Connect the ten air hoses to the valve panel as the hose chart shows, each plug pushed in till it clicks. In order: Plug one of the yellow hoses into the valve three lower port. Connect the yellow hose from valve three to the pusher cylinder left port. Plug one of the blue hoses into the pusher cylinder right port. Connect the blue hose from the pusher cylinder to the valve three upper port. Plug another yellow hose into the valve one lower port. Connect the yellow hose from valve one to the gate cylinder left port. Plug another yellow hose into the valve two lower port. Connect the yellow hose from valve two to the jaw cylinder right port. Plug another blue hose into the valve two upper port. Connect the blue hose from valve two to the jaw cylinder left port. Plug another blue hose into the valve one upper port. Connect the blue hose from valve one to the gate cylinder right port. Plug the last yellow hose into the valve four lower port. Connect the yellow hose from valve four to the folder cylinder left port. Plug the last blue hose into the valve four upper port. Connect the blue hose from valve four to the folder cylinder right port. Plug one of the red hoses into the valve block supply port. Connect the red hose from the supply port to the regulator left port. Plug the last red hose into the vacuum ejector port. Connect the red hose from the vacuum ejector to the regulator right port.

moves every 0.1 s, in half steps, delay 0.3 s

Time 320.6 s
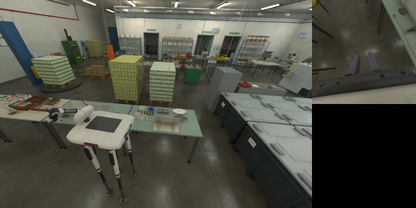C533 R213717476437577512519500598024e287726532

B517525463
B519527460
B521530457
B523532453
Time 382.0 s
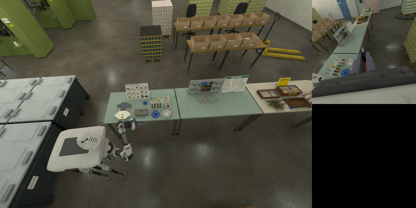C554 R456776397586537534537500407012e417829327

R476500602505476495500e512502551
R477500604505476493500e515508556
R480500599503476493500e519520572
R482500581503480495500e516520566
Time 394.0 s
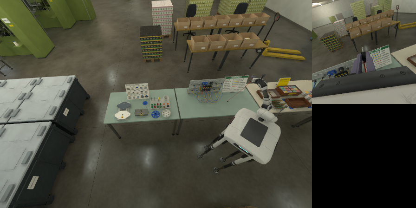C554 R800776562504528596600500495012e847833481

B516492579
B516493576
B516493574
B515493571
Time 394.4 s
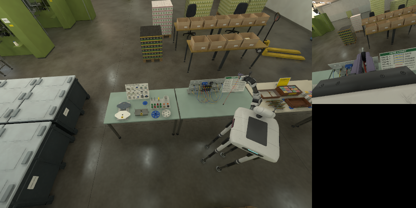C554 R767776571484528595599500517012e826833504

B514493567
B513494563
B513494559
B512494555
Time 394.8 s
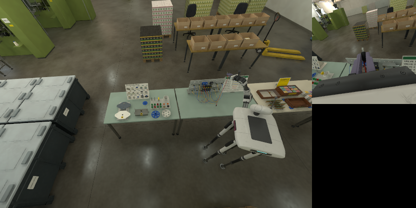C554 R730776572463528589592500538012e804833520

B510495550
B509496544
B508496538
B507497532
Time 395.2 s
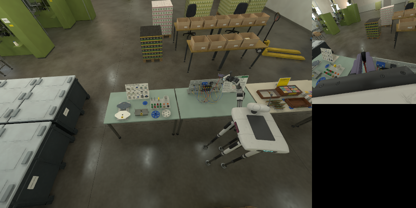C554 R702776567448528581584500554012e784833529

B506497527
B504498520
B502498514
B501499507
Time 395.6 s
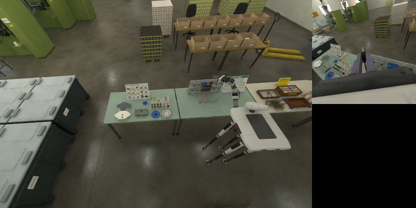C554 R685776561439528575578500563012e772833533

hold
hold
hold
hold
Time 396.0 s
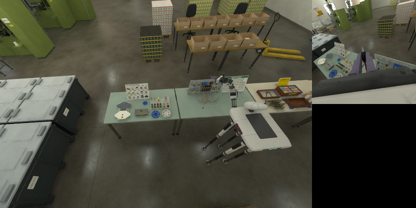C554 R679776559437528572575500566012e769833533

hold
hold
hold
hold
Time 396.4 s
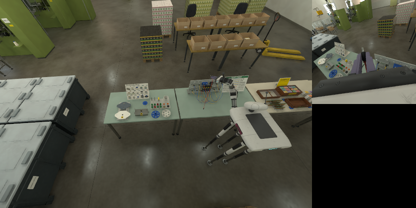C554 R679776559437528572575500566012e769833533

hold
hold
hold
hold
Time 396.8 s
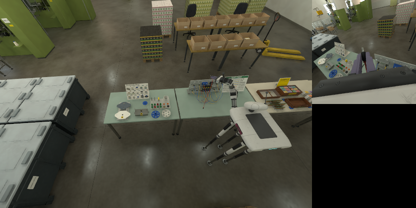C554 R679776559437528572575500566012e769833533

hold
hold
hold
hold
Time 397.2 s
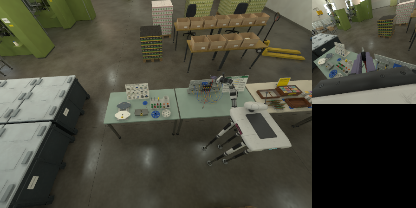C554 R679776559437528572575500566012e769833533

hold
hold
hold
hold
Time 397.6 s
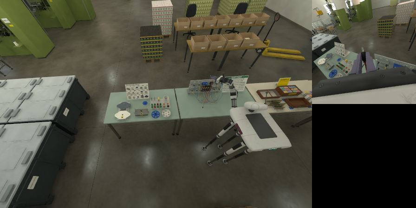C554 R679776559437528572575500566012e769833533

hold
hold
hold
hold
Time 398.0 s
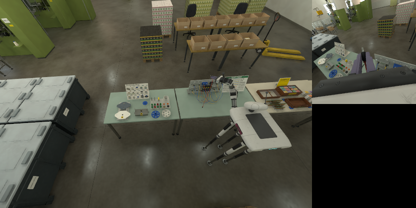C554 R679776559437528572575500566012e769833533

R483512505495506497500e473500499
R466528513490514492500e447500498
R452544517485520486500e439492491
R455556523481524485500e444486484
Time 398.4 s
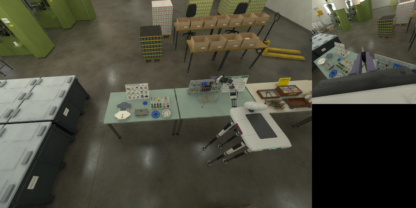C554 R679776559437528573576500565012e767833533

R482562526479526488500e465492488
R515566528479526488500
R553564525482524491500
R583560521486520492500e557518520
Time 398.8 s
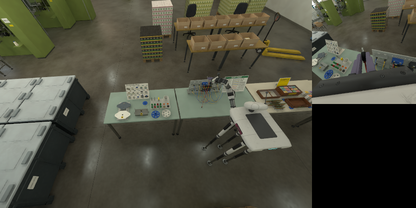C554 R670787564452543577585500553012e755831531

R597556517487518494500e573520519
R596558513485518495500e566526518
R591562505485518495500e571524511
R590566502487518494500e591508497
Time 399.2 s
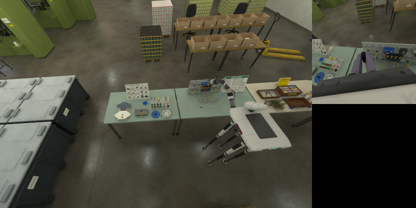C554 R683800569468554578593500538012e765835534

R591568497487518494500e605494483
R588570494485518497500e605490472
R584572490483518497500e596494470
R581570489483518497500e582504472
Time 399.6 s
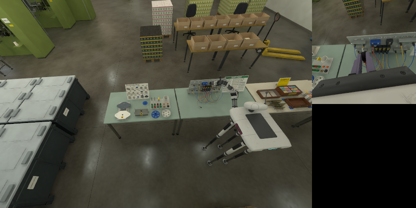C554 R703814570481563576597500525012e785838534

R567560489487514498500e565508478
R550544493490512500500e552498474
R526524497e531492480
hold
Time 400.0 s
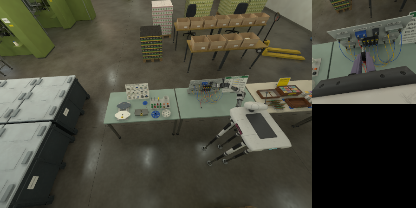C554 R721830568492571570599500511012e803838528

R500500500
hold
hold
hold
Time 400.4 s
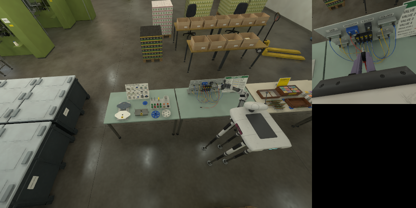C554 R726834568495573568600500508012e807837526

R498500500
hold
hold
hold
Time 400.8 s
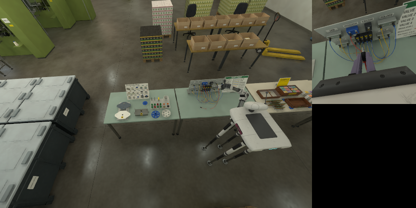C554 R726834568495573568600500508012e807837526

hold
hold
hold
hold
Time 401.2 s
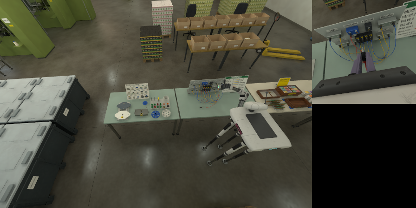C554 R726834568495573568600500508012e807837526

hold
hold
hold
hold
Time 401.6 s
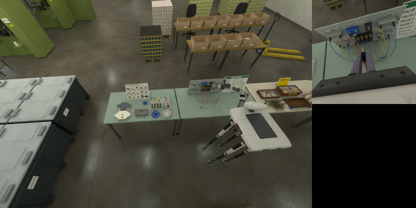C554 R726834568495573568600500508012e807837526

hold
hold
hold
hold
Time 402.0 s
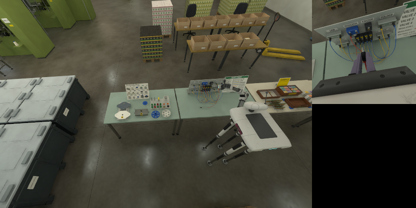C554 R726834568495573568600500508012e807837526

hold
hold
hold
hold
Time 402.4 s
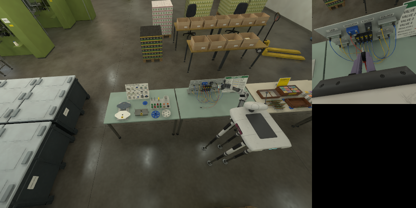C554 R726834568495573568600500508012e807837526

hold
hold
R504510520498500498500
R508524543496500499500
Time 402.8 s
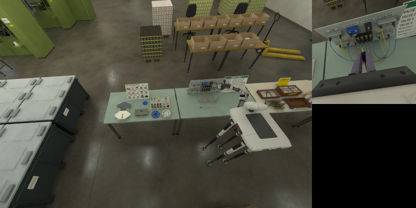C554 R726834568495573568600500508012e807837526

R512536567494500499500
R517544580494502499500e507530513
R518550584494502501500e507532513
R517554582494500501500e505534513
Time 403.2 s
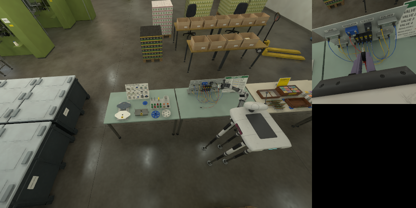C554 R727839576495575566600500507012e808841528

R515560581494500499500
R512566575494500499500
R510576565496500499500
R509584557496500499500e503544514
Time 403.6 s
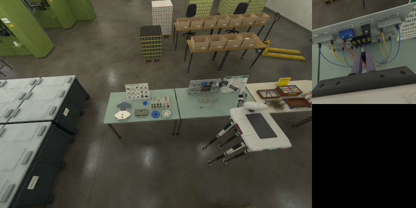C554 R731849593496578562600500507012e808848531

R506586554496500501500e502542512
R502582553496500501500
R498566545
R497546537
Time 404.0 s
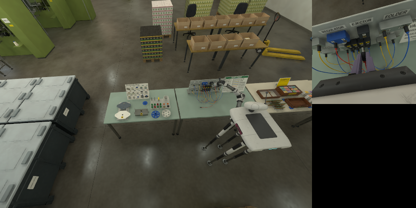C554 R733866607497581559600499506012e808858535

R500524520
hold
R500498500500500500500
hold
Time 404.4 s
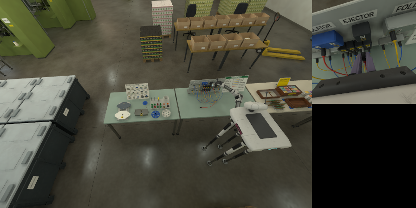C554 R733879617497582558600500506012e806864537

hold
R505500507
R508500513502502500500
R507500515
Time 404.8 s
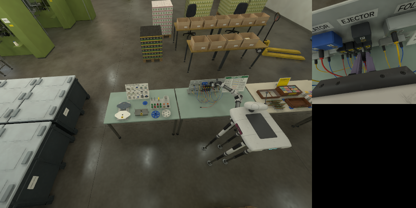C554 R733879617497582558600500506012e806864537

R501500516
R500500520
R498500523
R499500514
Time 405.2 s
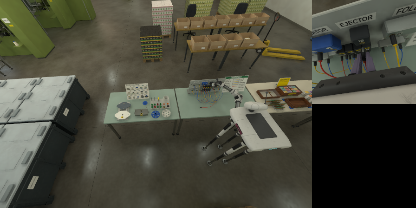C554 R735879620497581558600500505012e805864537

hold
hold
hold
hold
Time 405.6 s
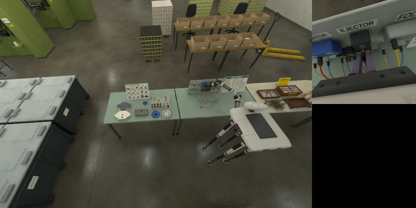C554 R735879622497582557600499505012e803864538

R500500500e509494494
R501500494
R502498491
R502494498
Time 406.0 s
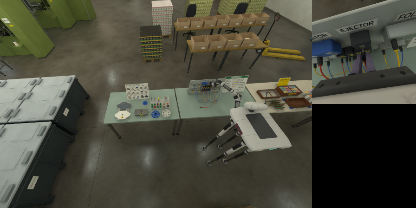C554 R735879622497581558600499505012e804864538

R500496508
R499500514
R500500512
hold
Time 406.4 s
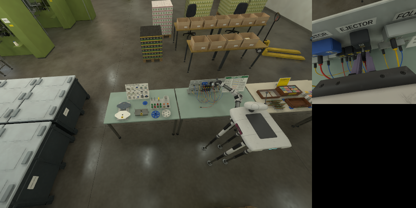C554 R735878622497581558600500505012e804863538

hold
R502502502
R501502494
R500506492
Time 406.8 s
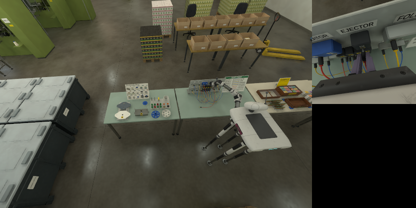C554 R735878622497582557600499506012e803863538

R499508496
R500508508
R499504516
hold
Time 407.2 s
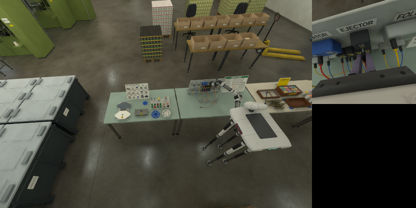C554 R735879621497581559600500505012e805864538

hold
R499502504
hold
hold
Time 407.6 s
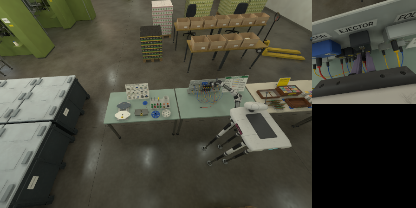C554 R735879623497581558600499505012e804864538

R498502511502500502500
R497502519504500501500
R498502523506500501500
R497502525506500501500
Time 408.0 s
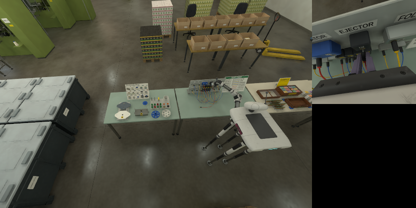C554 R735879623497581558600499505012e803865538

R497504527508500500500
R496504523508500500500
R496504523509500502500
hold
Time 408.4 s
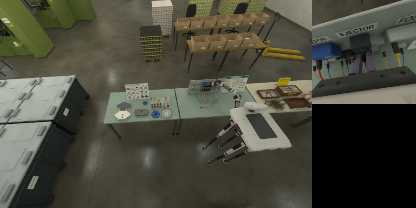C554 R735879626498580560600499505012e802865539

hold
R498502509504500501500e506496497
R499502496502500502500e513496493
R499502494
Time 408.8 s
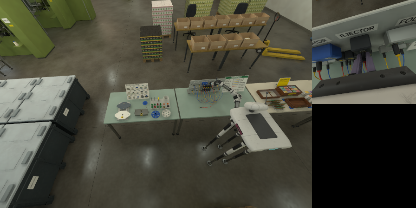C554 R735879626498580560600499504012e802865539

hold
hold
R500498500500500500500
hold
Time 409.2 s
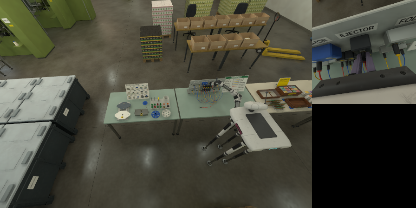C554 R735879626497579561600500504012e804864538

hold
hold
R500500498500500500512
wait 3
R500492492
R499474474498498500500
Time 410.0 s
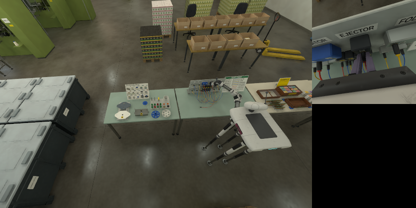C554 R735879625497579561600500504024e804864538

R493460452
R481458428500498500500
R465476413500492500500e514482489
R456508408498480500500e521500490
